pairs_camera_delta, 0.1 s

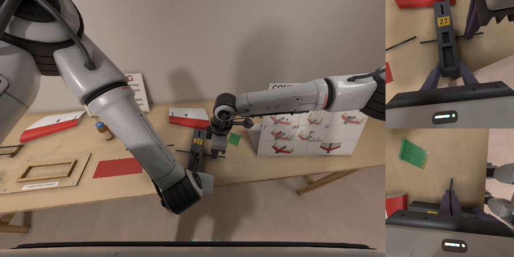R 92 112 551, 0 66 75, -16 74 -65, 5. L 1 174 493, 8 22 97, 99 12 -11, 55. Base. Head 0 49. Camera 508, 0 -66 -75

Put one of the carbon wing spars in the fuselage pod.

R: position x=-13 y=-2 z=+2 rotation rx=+0.1 ry=-0.2 rz=+0.2 grip=-4 | L: position x=+0 y=+0 z=+0 rotation rx=+0.0 ry=+0.1 rz=+0.0 grip=-1 | base forward=+0 left=+0 turn_left=+0.0 | head pan=-0.1 tilt=-0.1
